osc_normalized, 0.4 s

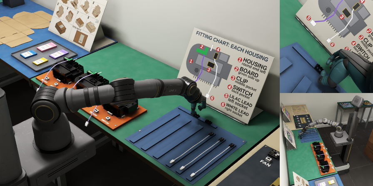R 661 -189 31, 0 0 -100, 100 1 0, 13, tips 14 21 91, 14 58 92, 6 37 62. Base. Camera -518 -1065 1079, 58 61 -55, 72 -69 -1

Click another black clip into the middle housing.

[0.000, 0.016, -0.100, 0.000, -0.001, 0.009, 0.68, 0.000, 0.000, 0.000, 0.000, 0.000, 0.000, 0.000, 0.000, 0.000, 0.000, 0.000, 0.000]
